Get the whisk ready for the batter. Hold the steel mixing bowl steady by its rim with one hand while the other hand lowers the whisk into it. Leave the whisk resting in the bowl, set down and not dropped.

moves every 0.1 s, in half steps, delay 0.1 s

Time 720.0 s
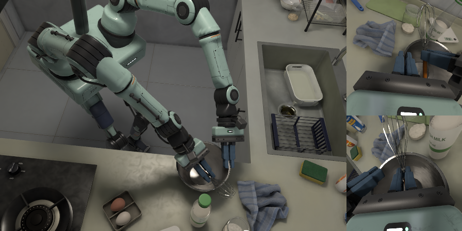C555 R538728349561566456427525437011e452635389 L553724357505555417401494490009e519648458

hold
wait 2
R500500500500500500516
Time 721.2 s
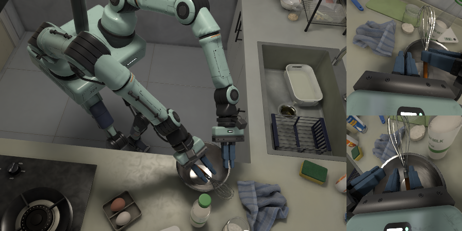C555 R536724351561566456427525436027e450631390 L553724357505555417401494490009e519648458

R448412536
R443400541 L500500500500500500517
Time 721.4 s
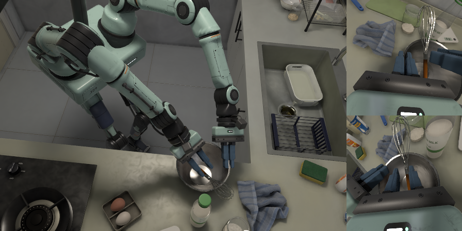C555 R532716354561566456427525436027e445624392 L553724357505555417401494490009e519648458

R443400541
R447406540500500500510 L500500500500500500510
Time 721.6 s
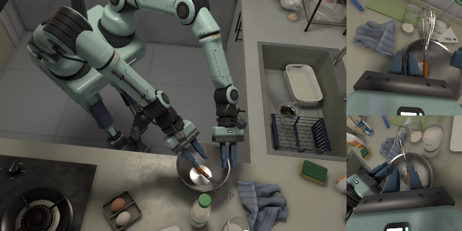C555 R526707357561566456427525436027e438616396 L553724357505555417401494490026e519648458

R458426532e445442544 L501488501
R470446523500500500520 L501474507500500500505
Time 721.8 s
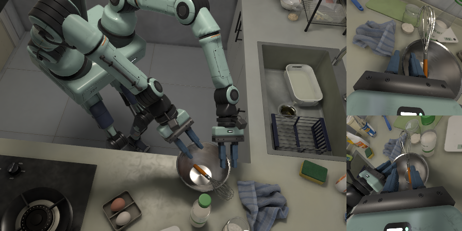C555 R522699361561565455427525436037e432610400 L553724357505555417401494490028e519648458

R483470514 L500446520
R491486505501500501516 L498426532500500500512
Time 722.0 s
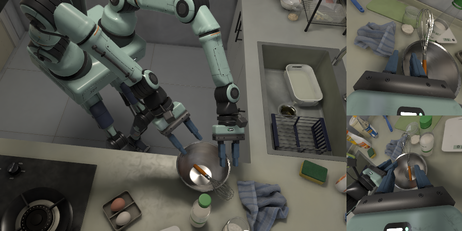C555 R520696362561565455427525436053e430608402 L553720358505555417401494490033e519645460

L496412542
R500500500500500500516 L496412551501500499540
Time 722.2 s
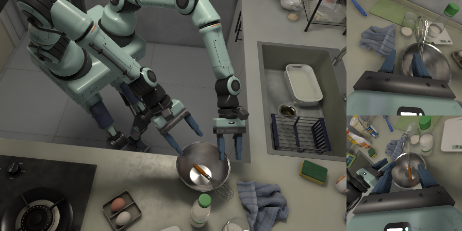C555 R520695362561566456427525436069e429607403 L552712362505555417401494490045e518637464

L498428547
L498446538
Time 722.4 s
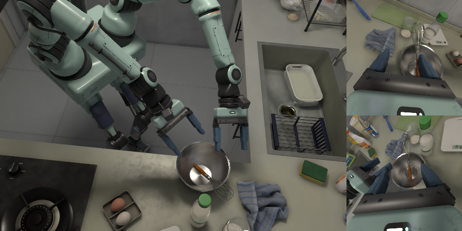C555 R520695362561566456427525436085e429607403 L552705366505555417401494490085e516630468

L498472521
hold
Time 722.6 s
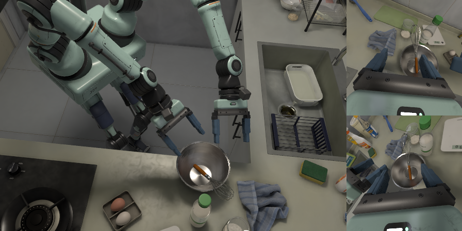C555 R520695362561566456427525436085e429607402 L552701369505555417401494490085e516627471

hold
hold
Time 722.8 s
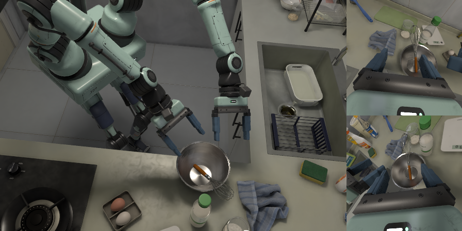C555 R520695362561566456427525436085e429607402 L552701369505556417401494490085e515627471

L500500500
hold
